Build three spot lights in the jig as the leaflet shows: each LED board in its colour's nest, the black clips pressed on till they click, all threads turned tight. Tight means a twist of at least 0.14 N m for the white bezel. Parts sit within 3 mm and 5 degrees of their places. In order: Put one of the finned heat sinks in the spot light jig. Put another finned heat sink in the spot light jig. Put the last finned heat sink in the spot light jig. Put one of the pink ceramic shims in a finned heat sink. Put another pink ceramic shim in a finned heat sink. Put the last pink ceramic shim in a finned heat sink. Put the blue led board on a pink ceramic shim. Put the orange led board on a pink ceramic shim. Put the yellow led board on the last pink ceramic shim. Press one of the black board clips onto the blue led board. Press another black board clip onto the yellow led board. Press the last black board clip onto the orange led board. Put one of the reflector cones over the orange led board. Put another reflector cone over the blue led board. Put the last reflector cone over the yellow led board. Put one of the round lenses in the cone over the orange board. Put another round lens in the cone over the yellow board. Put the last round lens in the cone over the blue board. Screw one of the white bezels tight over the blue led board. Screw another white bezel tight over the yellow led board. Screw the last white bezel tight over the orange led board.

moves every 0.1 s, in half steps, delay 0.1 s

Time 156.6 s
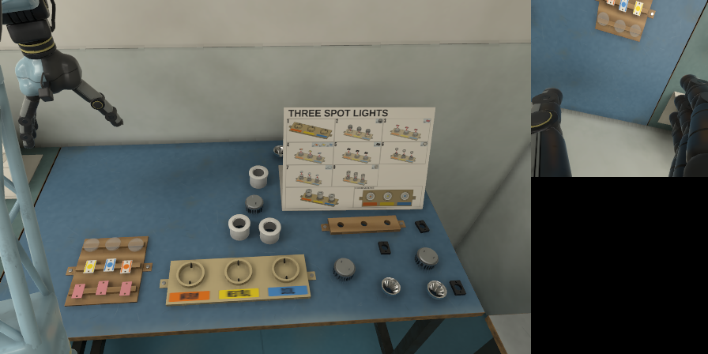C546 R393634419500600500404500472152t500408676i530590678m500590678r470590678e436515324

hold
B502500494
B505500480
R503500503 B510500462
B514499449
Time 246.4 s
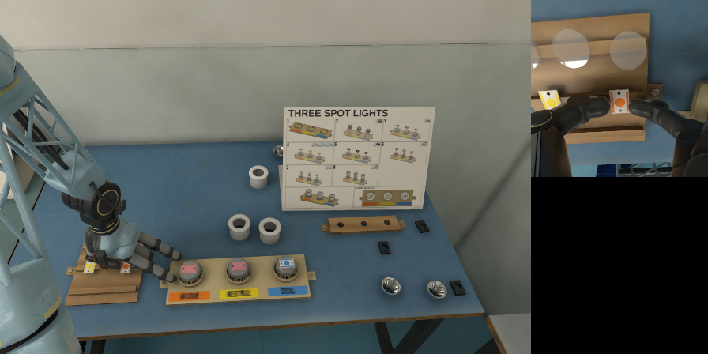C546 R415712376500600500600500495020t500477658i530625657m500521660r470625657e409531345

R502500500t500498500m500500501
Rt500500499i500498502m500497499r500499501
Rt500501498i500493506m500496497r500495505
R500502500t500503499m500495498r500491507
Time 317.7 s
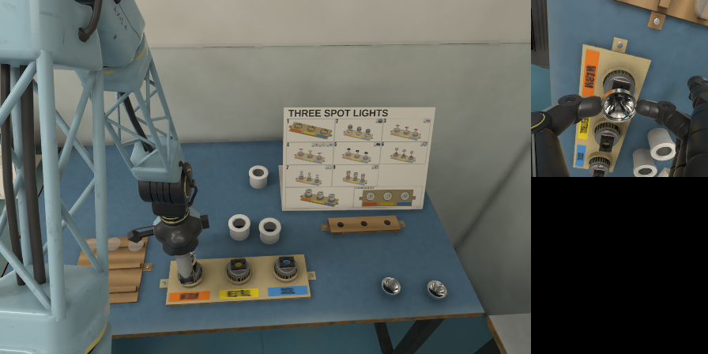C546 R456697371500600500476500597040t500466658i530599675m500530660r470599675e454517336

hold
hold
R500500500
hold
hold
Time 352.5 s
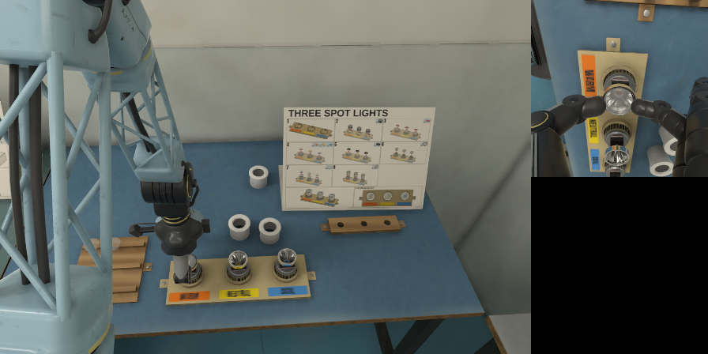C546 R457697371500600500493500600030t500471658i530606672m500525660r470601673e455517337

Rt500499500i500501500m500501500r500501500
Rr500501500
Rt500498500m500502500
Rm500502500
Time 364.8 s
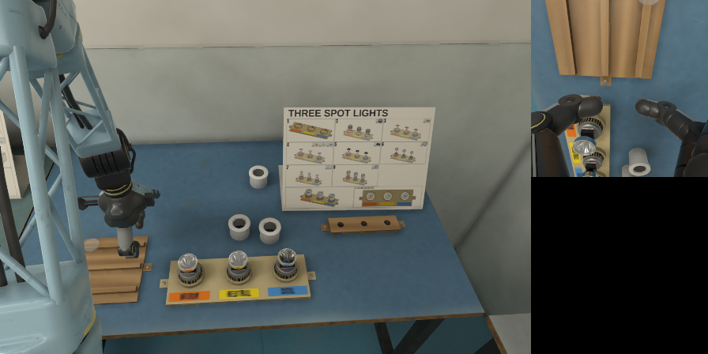C546 R421692386501600500493500600041t500467658i530625657m500531660r470625657e439519339

R366510526
R387530521
R418554515
R455562507
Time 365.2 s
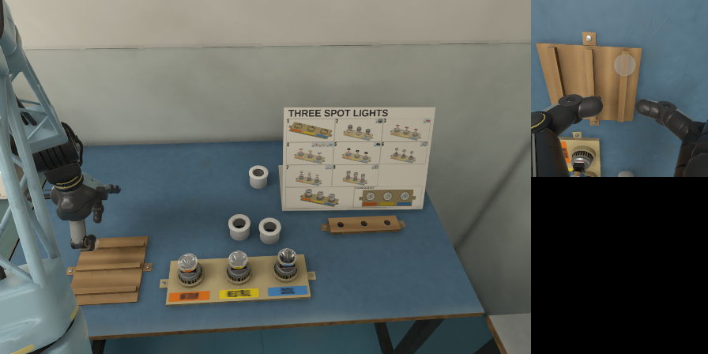C546 R394695391501600499493501600040t500467658i530625657m500531660r470625657e422524342

R483554504
R500536500
R504522499
R502510500
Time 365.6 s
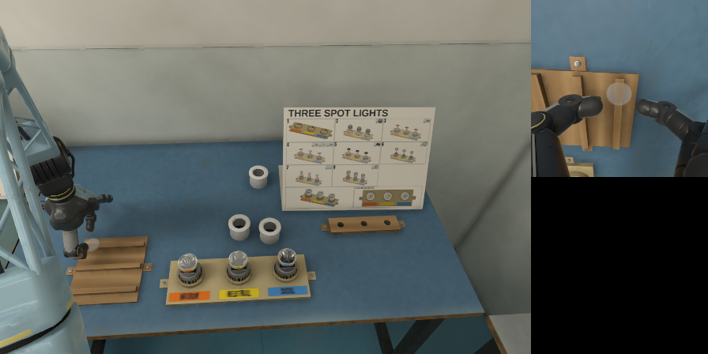C546 R388706391501600499493501600040t500467658i530625657m500531660r470625657e415533349

hold
hold
hold
R500504498
R500510498
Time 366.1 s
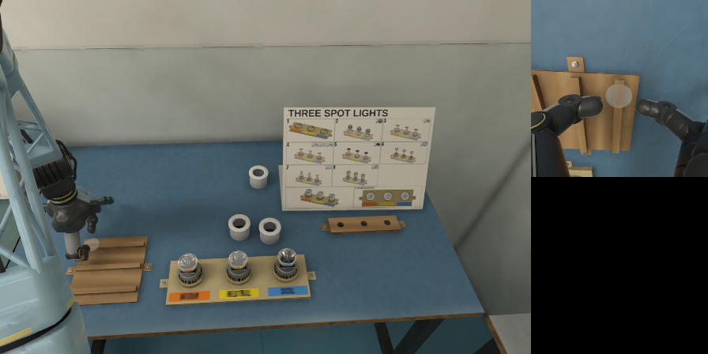C546 R388707392500600500493500600040t500467658i530625657m500531660r470625657e415533350

R500516500
R500518500
R500514500
R500510500
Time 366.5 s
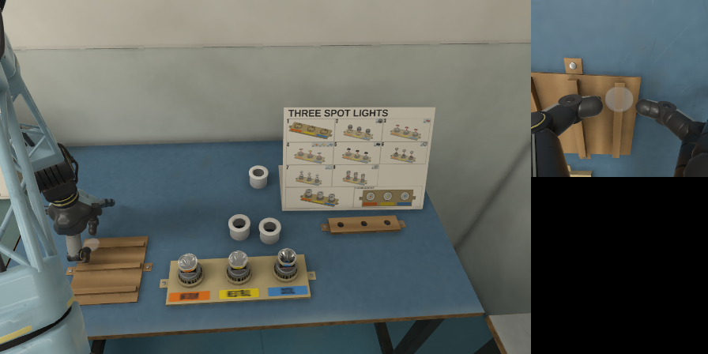C546 R388710391500600500493500600040t500467658i530625657m500531660r470625657e414535351

hold
hold
hold
Rt500503500m500498500
Rt500506500m500495500
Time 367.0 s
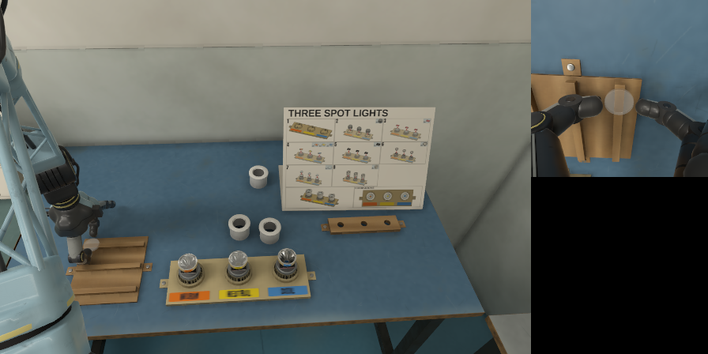C546 R388712391500600500493500600040t500467658i530625657m500531660r470625657e413536352

Rm500495500
Rm500495500
Rt500503500m500495500
Rt500499500m500498499
Rt500501498i500495504m500495497r500495504
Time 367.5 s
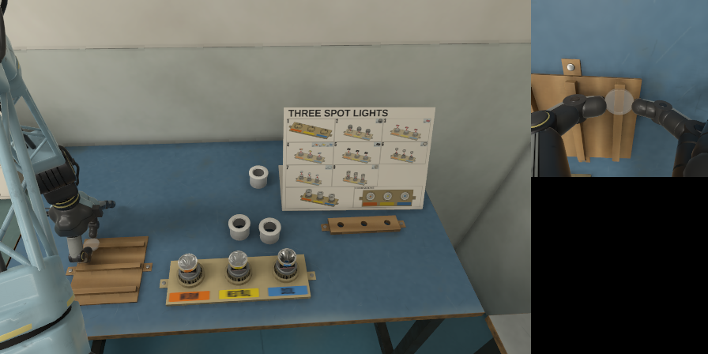C546 R388711391500600500493500600031t500471659i530625657m500526661r470625657e413536352

Ri500493506r500493506
Rt500503498i500493506m500495498r500492506
Ri500492506r500492506
Rt500504499i500492506r500492506
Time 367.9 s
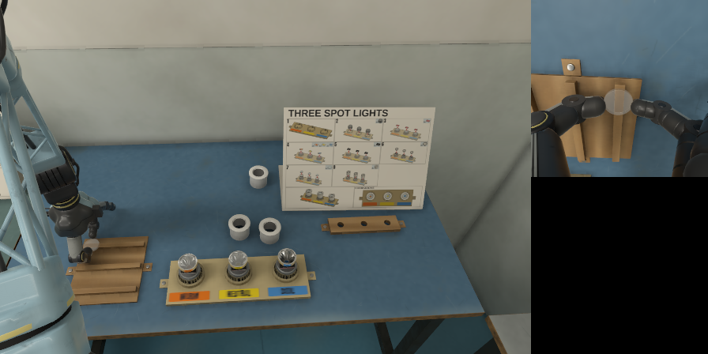C546 R388712391500600500493500600031t500470658i530618662m500525660r470617663e413536352

Ri500492506r500492505
Ri500492505r500492505
Ri500492505r500492505
R500492500
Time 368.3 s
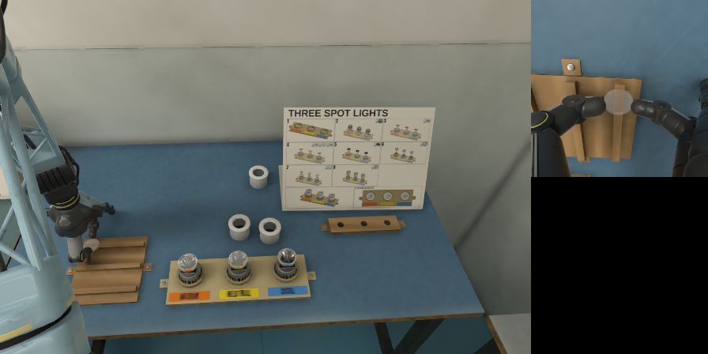C546 R388712391500600500493500600030t500471658i530608669m500525660r470608669e413536352

R506484501i500494503m500495499r500495503
R527474507r500495503
R558470517
R594472530
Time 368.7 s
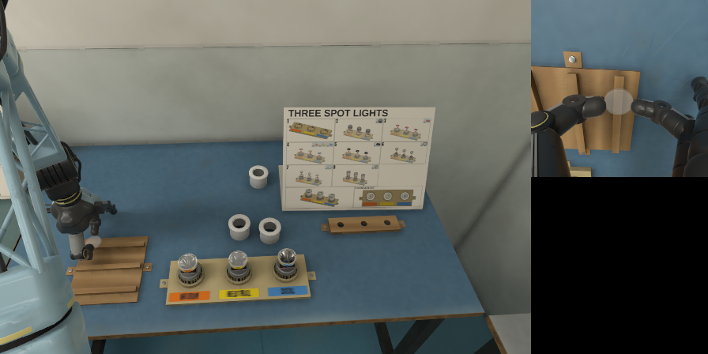C546 R392708392500600500493500600030t500471658i530601673m500525660r470602673e416534351

R621478536
R632482539
R634484540e602492511
R634484542
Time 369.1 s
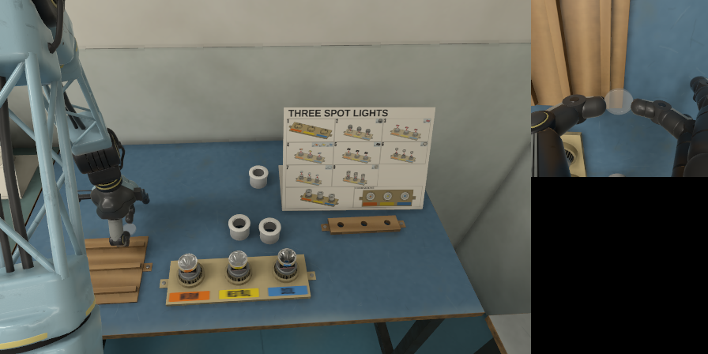C546 R416703400500600500493500600030t500471658i530601673m500525661r470600674e432530352

R636484540
R636484532
R635484519
R637484497
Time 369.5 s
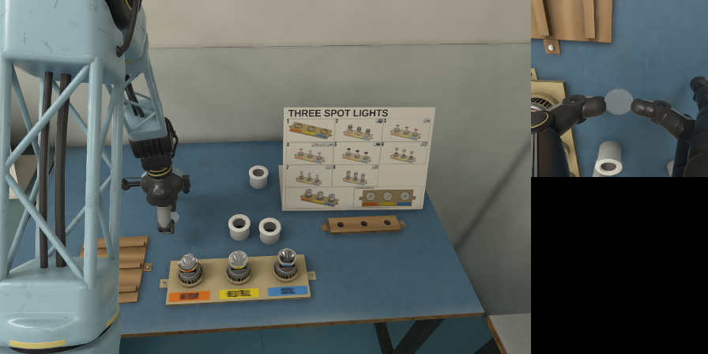C546 R444700407500600500492500600030t500471658i530601673m500525661r470600674e453529353

R636484474500502498500
R630484452
R624484440
R622486434
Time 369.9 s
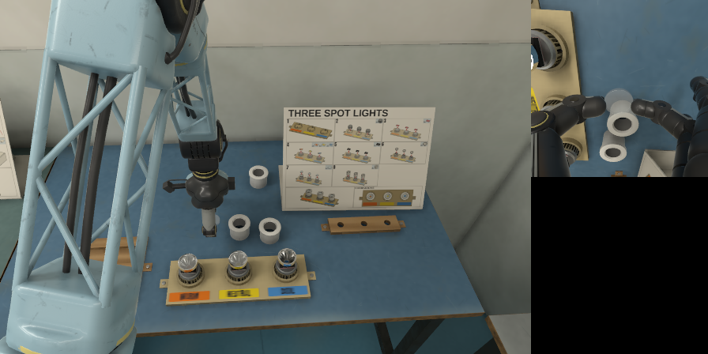C546 R471697401500600500493500600030t500471658i530601673m500525661r470600674e470526347

R623486430
R622486432
R620486433
R608488440
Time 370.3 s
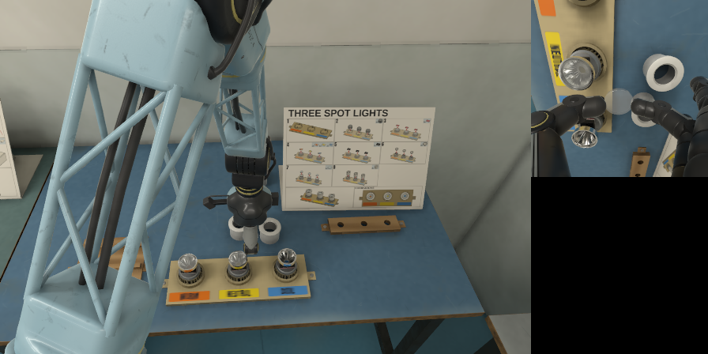C546 R496694387500600500493500600030t500471658i530601673m500525661r470600674e484522336

R591492449
R567498461e543500468
R548502473e534504480
R528508486e520506495
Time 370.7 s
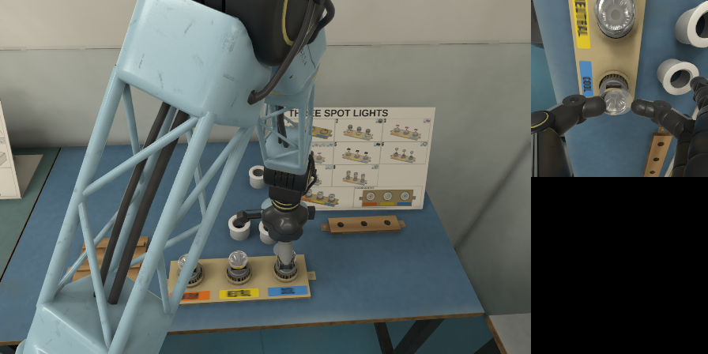C546 R513693377500600500493500600030t500471658i530601673m500525661r470600674e496521326

R514510495e507506504
R502508499e502506507
R500504498e499502504
Re499500504
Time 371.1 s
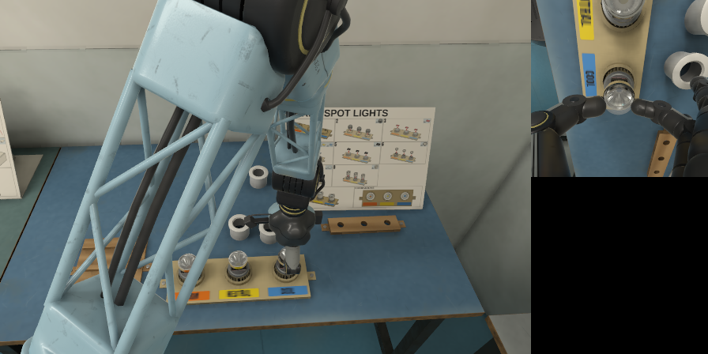C546 R516694376500600500493500600030t500471658i530601673m500525661r470600674e499522326

hold
R500500502
hold
hold
R498504500
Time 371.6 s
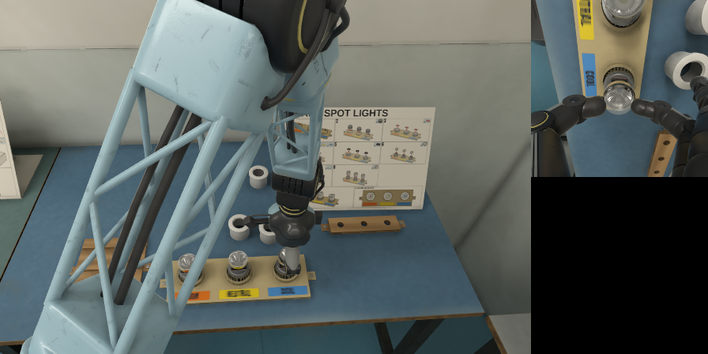C546 R516695376500600500493500600030t500471658i530601673m500525661r470600674e499522326

R498506500
R500508500
R500506500
R500506500
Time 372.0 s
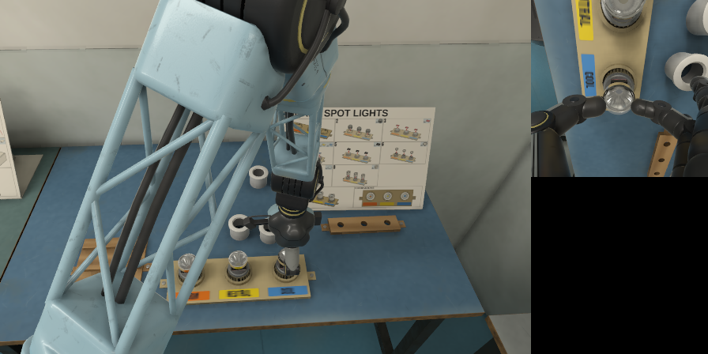C546 R516696376500600500493500600030t500471658i530601673m500525661r470600674e499523327

R500508500
R500510500
R500510500
R500500500
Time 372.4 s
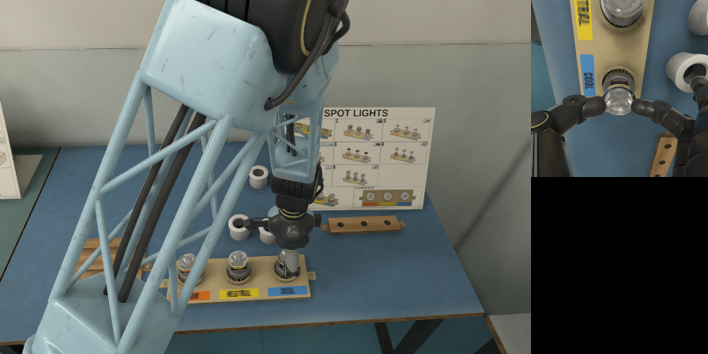C546 R516697376500600500493500600030t500471658i530601673m500525660r470600674e499524328

hold
hold
hold
hold
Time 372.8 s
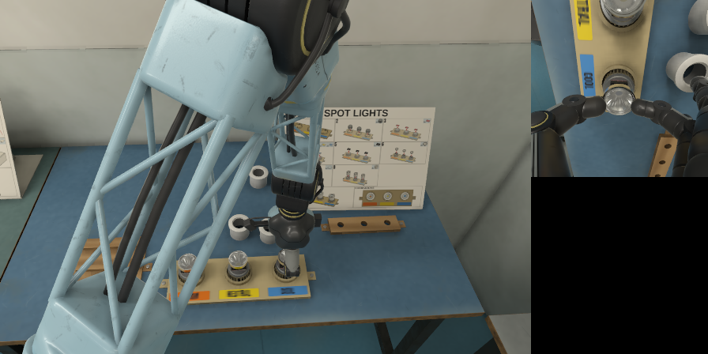C546 R516697376500600500493500600030t500471658i530600673m500525660r470600674e499524328

hold
Rt500502499i500499500m500496498
Rt500501500i500499500m500499500
Rt500499500i500501500m500501500
Ri500501500
Rt500498500m500502500
Rt500498500
Rt500495500m500505500
Rt500495500m500506500
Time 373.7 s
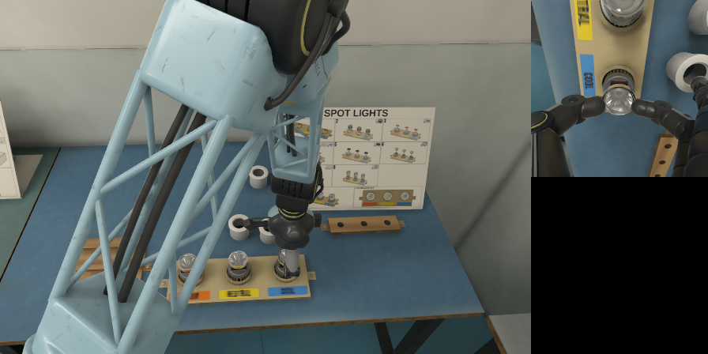C546 R516697376500600500493500600032t500470658i530601673m500526660r470600674e499524328

Rt500495500m500506501
Rt500498500m500502500
Rt500501500i500509494r500510494
Ri500516490r500516490
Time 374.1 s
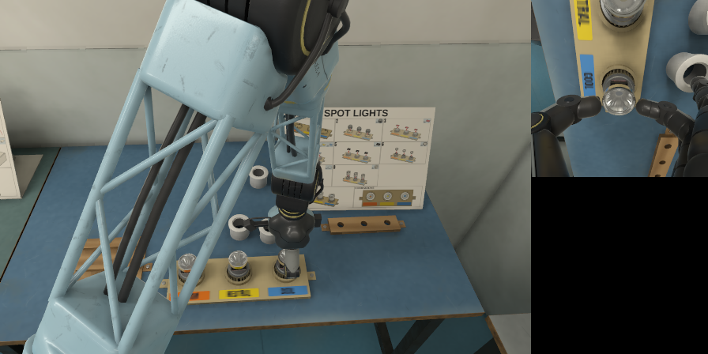C546 R516697376500600500493500600043t500465658i530601673m500531660r470600674e499524328

R498498500i500518488r500516490
R498492500t500501500i500514490r500513491
R500488500i500509493r500510492
R500490500t500501500r500507494
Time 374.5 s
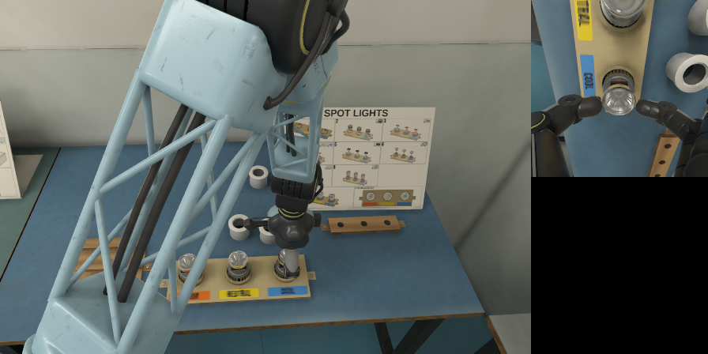C546 R516697376500600500493500600041t500466658i530619662m500531660r470617663e499523328

Ri500503497r500505496
hold
hold
Rt500498503i500499501m500502503r500498502
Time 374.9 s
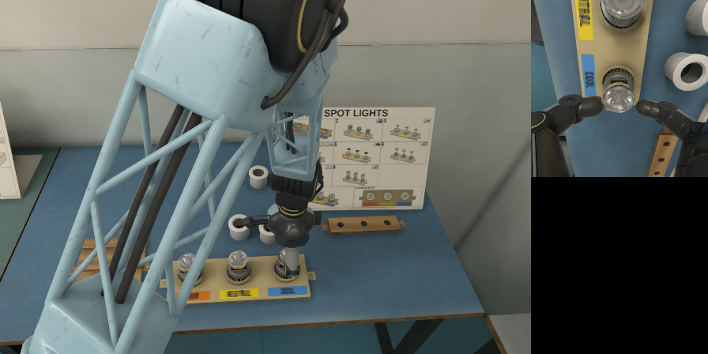C546 R516695376500600500493500600040t500467658i530624658m500531660r470625657e499522327

Rt500489511i500491507m500515512r500490507
Rt500464521i500479515m500536519r500483513
Rt500450517i500472518m500545516r500474517
Rt500453507i500475514m500539506r500475514
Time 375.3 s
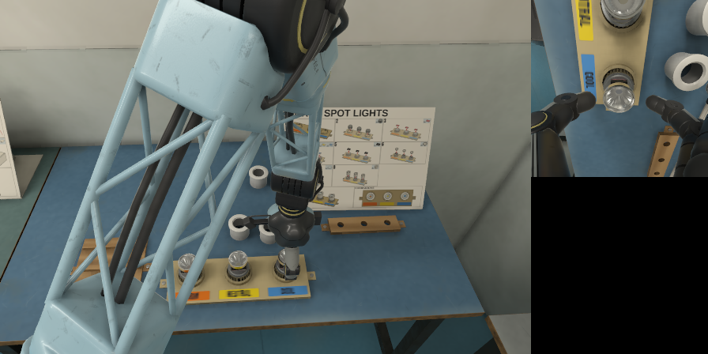C546 R516695376500600500493500600085t500447674i530611667m500556677r470613666e499522327

Ri500484508m500521500
Rt500486497m500512498
Rm500507499
Rm500505499
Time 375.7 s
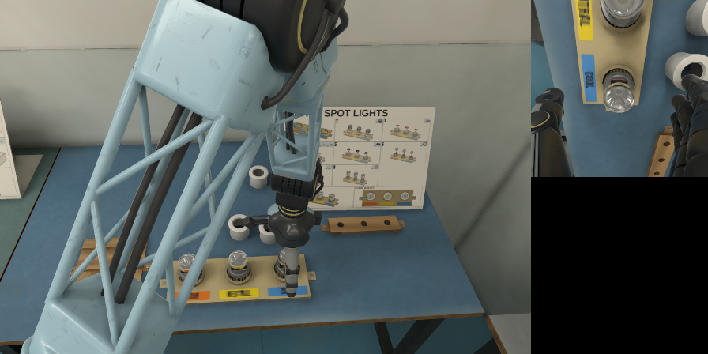C546 R516695376500600500493500600152t500409676i530591678m500587679r470591678e499522327

R500496506500484500500t500502499i500496500m500496499r500496500
R502490517500458500500t500506500i500492500m500491500r500492500
R501490529500432500500t500509500i500490500m500489500r500490500
R501494537500412500500t500510500i500490500m500490500r500490500
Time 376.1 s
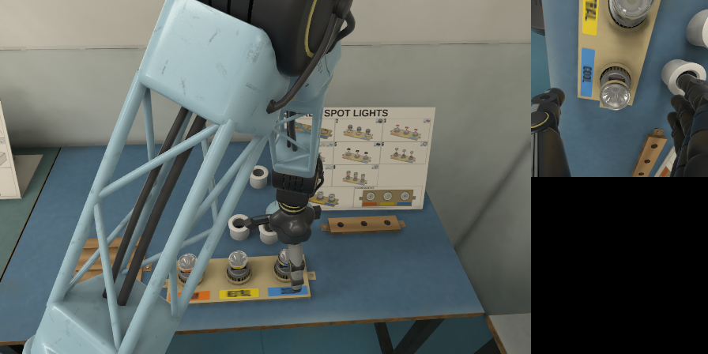C546 R516694378500600500474500597147t500412676i530585678m500583678r470585678e500523326

R500498543500400500500t500510500i500490500m500489500r500490500
R501500544500396500500t500508500i500490500m500489500r500490500
R501500544500396500500t500507500i500489500m500489500r500489500
R500502541500396500500t500506499i500489500m500489500r500489500
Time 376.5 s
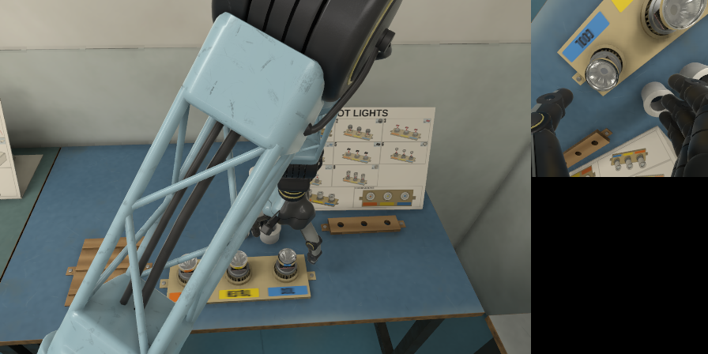C546 R516694387500600500417500556123t500423677i530572678m500569678r470572678e508526324

R498502541500396500500t500507499i500489500m500489500r500489500
R496502542500396500500t500508499i500489500m500489500r500489500
R494502542500396500500t500509500i500488500m500489500r500488500e555540495
R490502541500396500500t500509500i500488500m500489500r500488500e552542497
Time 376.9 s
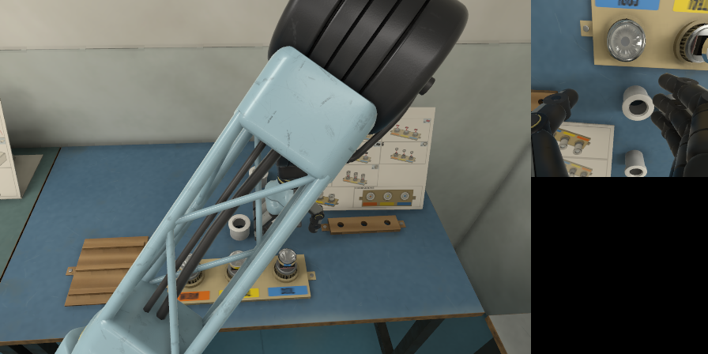C546 R516694396500600499401500483101t500431676i530559678m500556678r470559678e519533324

R483502535502396500500t500510500i500495500m500495500r500490500e546540497
R472504530500396500500t500510500i500495500m500496500r500496500e539538501
R468504521500404500500t500511500i500496500r500497500e532534502
R469506515500414500500t500510500e526530502
